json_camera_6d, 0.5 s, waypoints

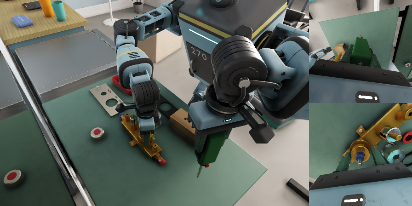R -34 119 755, -3 72 69, -15 -69 71, 60. L 125 91 456, -1 72 70, -96 19 -20, 42. Base. Camera 1517, 2 -72 -69
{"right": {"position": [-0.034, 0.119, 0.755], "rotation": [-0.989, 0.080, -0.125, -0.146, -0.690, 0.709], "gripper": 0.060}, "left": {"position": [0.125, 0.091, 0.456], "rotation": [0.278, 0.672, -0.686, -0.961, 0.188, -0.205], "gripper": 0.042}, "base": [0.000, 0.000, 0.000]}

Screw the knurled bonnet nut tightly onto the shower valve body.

{"right": {"position": [-0.034, 0.118, 0.755], "rotation": [-0.297, 0.658, -0.693, -0.955, -0.225, 0.195], "gripper": 0.060}, "left": {"position": [0.125, 0.091, 0.456], "rotation": [0.270, 0.673, -0.689, -0.963, 0.183, -0.198], "gripper": 0.030}, "base": [0.000, 0.000, 0.000]}
